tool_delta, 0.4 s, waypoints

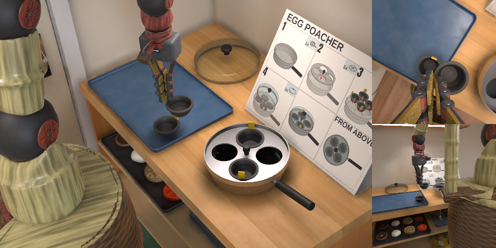R -137 978 1257, -1 100 1, 92 1 -40, 2. Camera 1125, -6 65 75, 100 9 0

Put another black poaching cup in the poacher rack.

R429647505499500476498
